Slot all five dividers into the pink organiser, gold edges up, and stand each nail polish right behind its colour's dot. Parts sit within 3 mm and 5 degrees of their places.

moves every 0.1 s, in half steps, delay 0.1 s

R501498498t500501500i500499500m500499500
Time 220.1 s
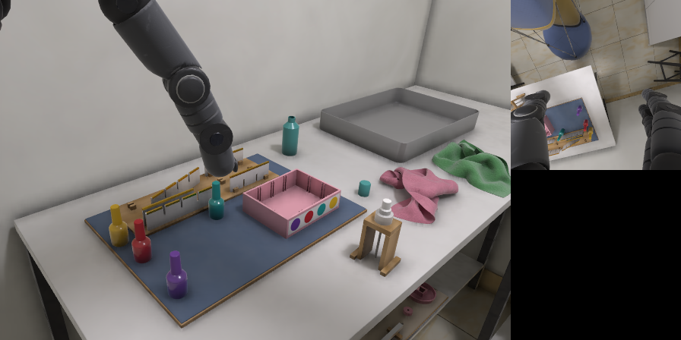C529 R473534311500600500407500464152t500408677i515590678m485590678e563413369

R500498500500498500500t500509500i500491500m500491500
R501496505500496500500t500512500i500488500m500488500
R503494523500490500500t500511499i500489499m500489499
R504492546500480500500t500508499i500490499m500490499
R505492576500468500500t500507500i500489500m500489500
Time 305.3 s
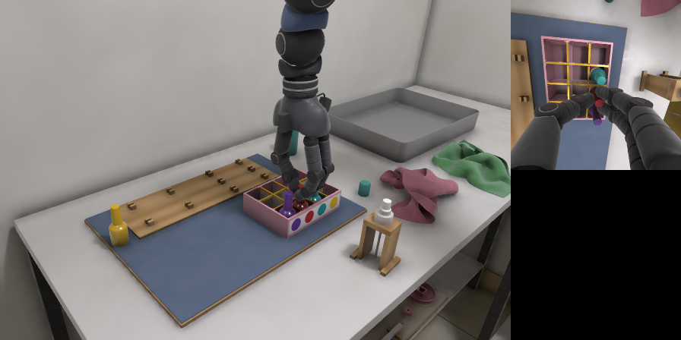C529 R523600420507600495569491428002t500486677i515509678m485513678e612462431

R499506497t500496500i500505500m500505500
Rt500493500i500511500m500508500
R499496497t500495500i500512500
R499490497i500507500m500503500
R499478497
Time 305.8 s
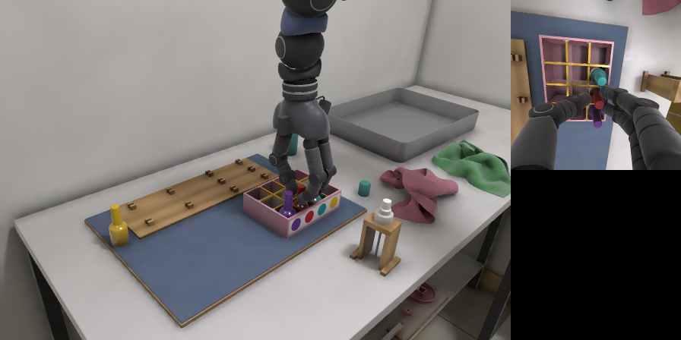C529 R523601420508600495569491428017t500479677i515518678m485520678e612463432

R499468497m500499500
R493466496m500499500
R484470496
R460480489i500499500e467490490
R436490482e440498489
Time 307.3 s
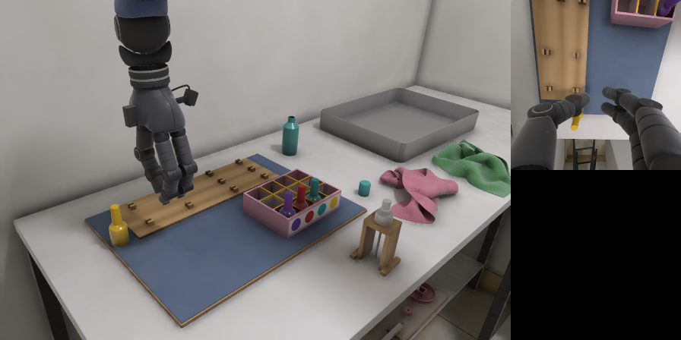C529 R459593404506600496569493428019t500479677i515520678m485520678e557466411

R426500481e442520460
R454500488
R480500495
R494504499501500503500
hold
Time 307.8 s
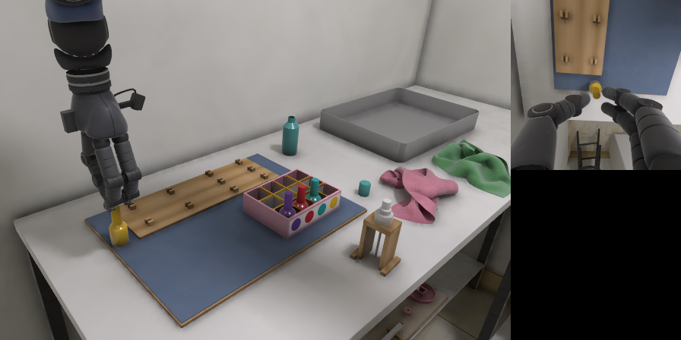C529 R441594399505600497569494428019t500479677i515520678m485520678e542470400

R501500498
hold
hold
R503498499
hold
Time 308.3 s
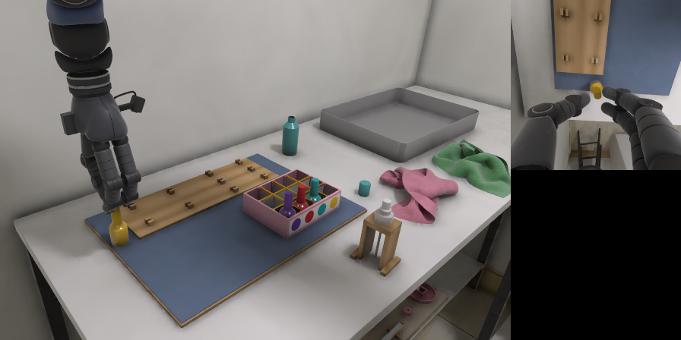C529 R440595400504600497569495428019t500479677i515520678m485520678e542470401

hold
hold
hold
R503498499
hold
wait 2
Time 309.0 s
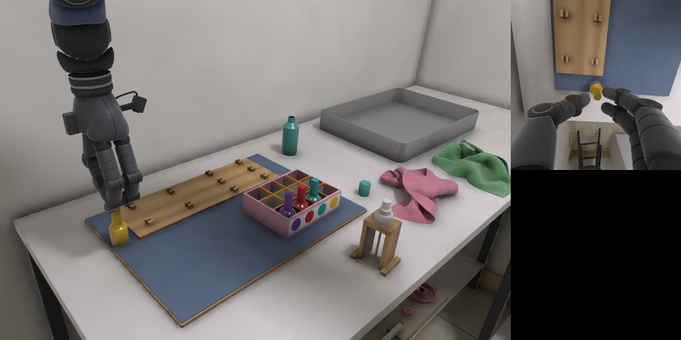C529 R441595400504600497569495428019t500479677i515520678m485520678e542470401

R502500497
R502506497
R503512499499500502500
R503516499
R503518499
R502518497t500504500i500496500m500496500
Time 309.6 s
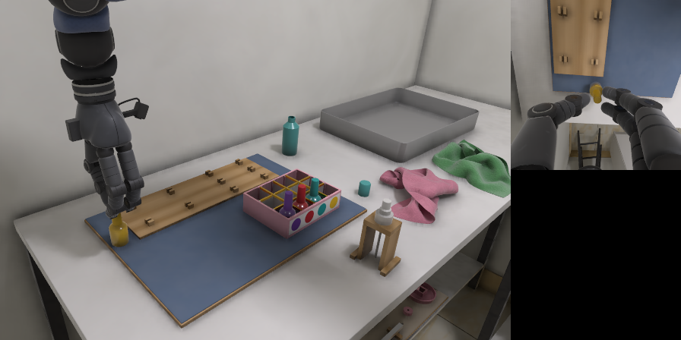C529 R441598400503600496569495428019t500479677i515520678m485520678e543472402

R499512497t500505500i500495500m500495500
R499506497t500505500m500495500
R501502498t500505500i500495500m500495500
Rt500505500i500495500m500495500
Rt500505500i500495500m500495500
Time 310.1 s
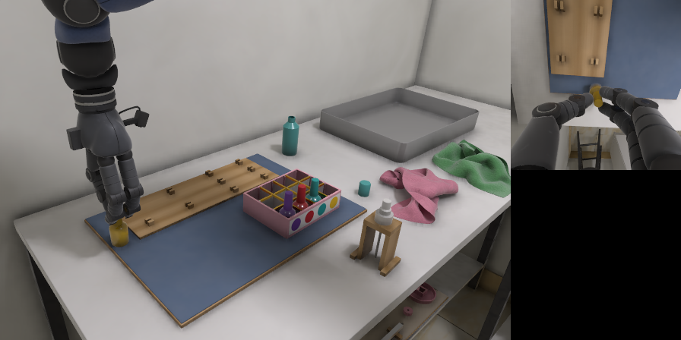C529 R441601400503600496569495428007t500485677i515514678m485515678e542475403

Rt500499500i500495500m500499500
Ri500495500
Rt500504498i500499499m500496498
R501496498t500508498i500499499m500495498
R503492499t500507498i500500499m500496499
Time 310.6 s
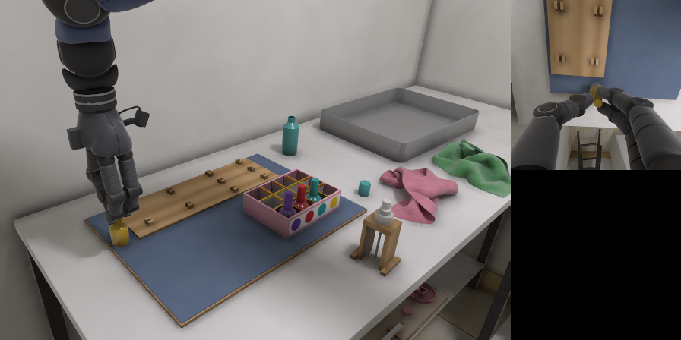C529 R441601400503600496569495428003t500486677i515510678m485513678e542475403

R506482501t500505499
R514468503i500498499
R538450510m500495498
R564434521
R594428533t500504498e587440538
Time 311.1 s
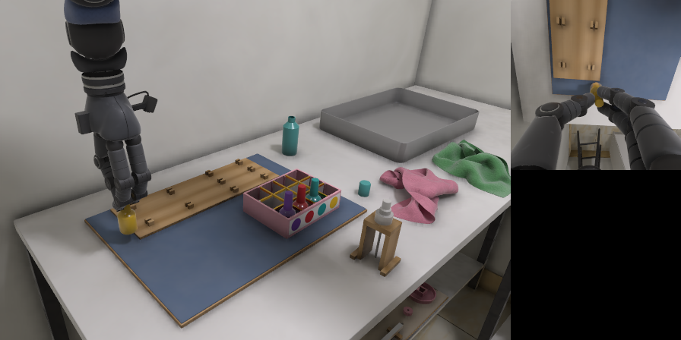C529 R449591402503600497569496428002t500487677i515511678m485513679e551467407

R615430540t500505498i500497499m500494498
R628444543
R631462545498500496500
R634478547e616474543
R633490546e616482539
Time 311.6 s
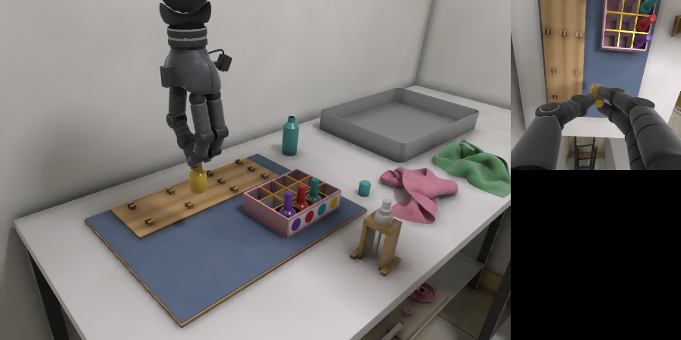C529 R482579414503600496570495428002t500488677i515510678m485513679e583454419

R633496546e618488535
R632498543498502496500e617492530
R631498545e614492522
R628498543e613494516
R616498539e604498511
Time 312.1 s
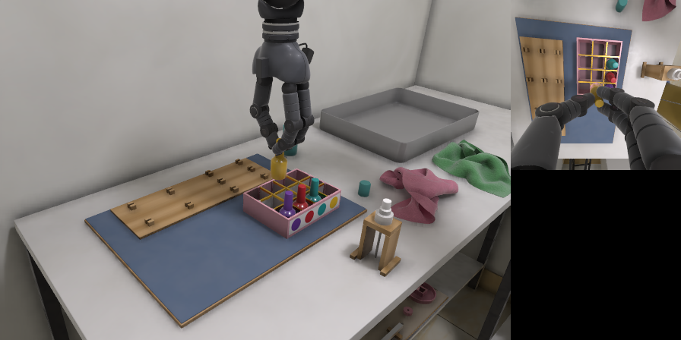C529 R515579426503600495569494428002t500488677i515510678m485513679e610451426

R601498532499500497500e587502508
R574504524e562504505
R544512516e534508505
R519522506
R506530501
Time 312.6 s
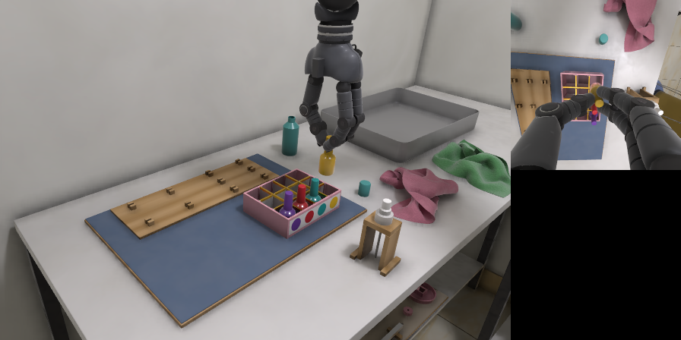C529 R536581433504600495569493428002t500488677i515510678m485513679e632451428

R501530498
R499526497
R500516496
R499506497
R499500497500500500500
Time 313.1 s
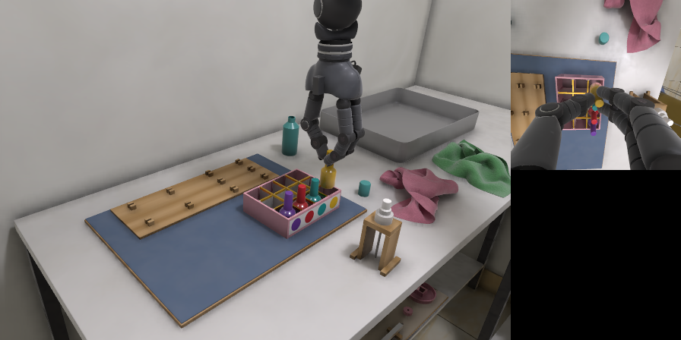C529 R537588433505600495569493428002t500488677i515510678m485513679e632455430

hold
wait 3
R497496498
R495496497
hold
hold
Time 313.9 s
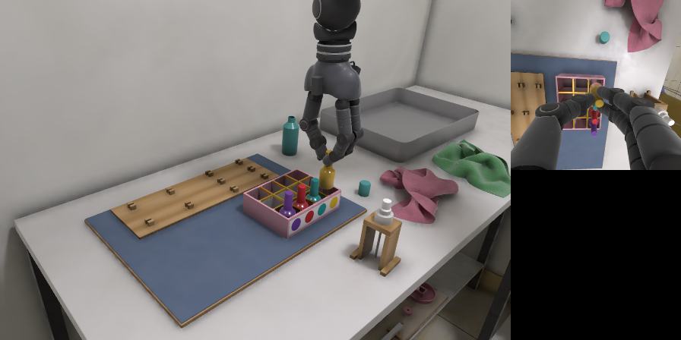C529 R536588433505600495569493428002t500488677i515510678m485513679e631456430

hold
R501500498
R501502498499500502500
R500504500
R500506500
R499506497
R498506496
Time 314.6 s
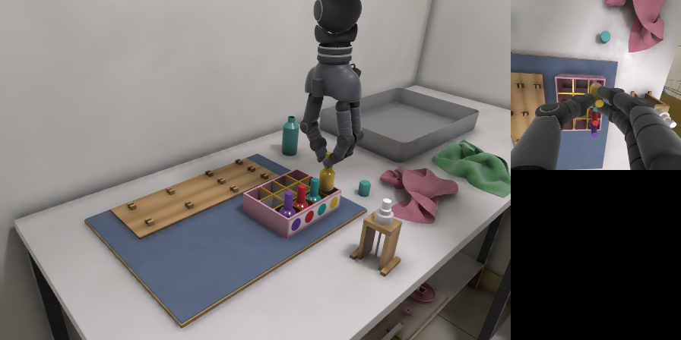C529 R536589434504600494569493428002t500488677i515510678m485513679e632457431

R499508497
R499508497
R499508497
R499508497
R499506497
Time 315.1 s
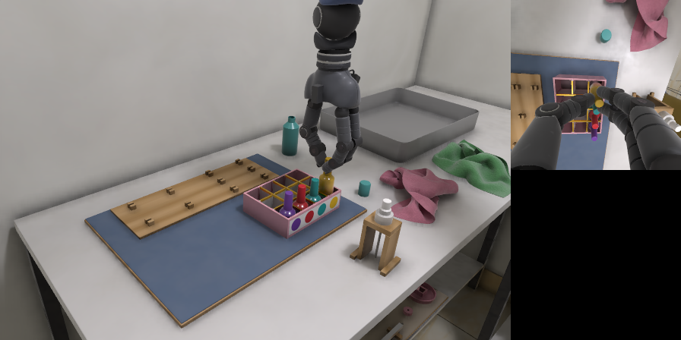C529 R536592433504600494569493428002t500488677i515510678m485513679e631459432

R499506497
R499508497
R499508497e498506503
R498508499e501504503
R498508499e498508503
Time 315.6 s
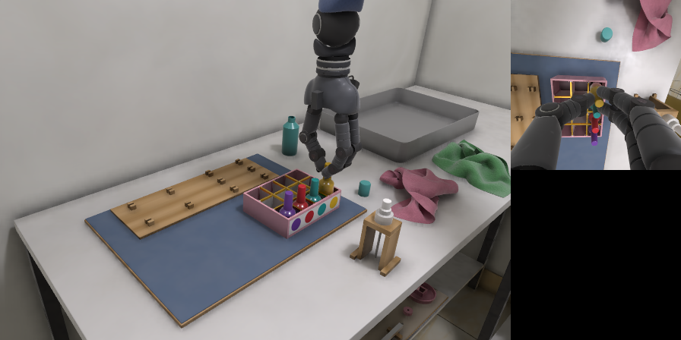C529 R536595433504600494569493428002t500488677i515510678m485513679e631460432

R499508497e500510504
R499508497e500510504
R499508497
R499508497
R499506497
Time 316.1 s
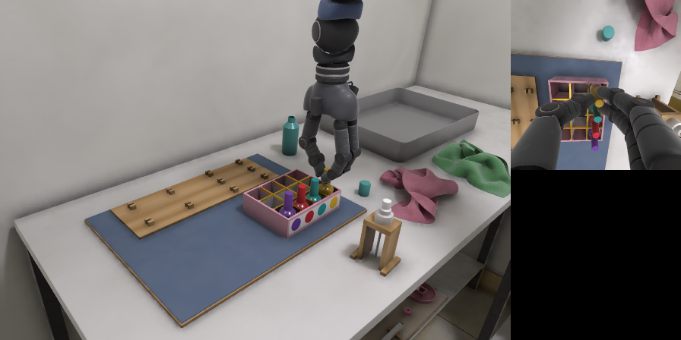C529 R536598434504600494569493428002t500488677i515510678m485513679e630462433

R499506497
R498504496
hold
R499498497
hold
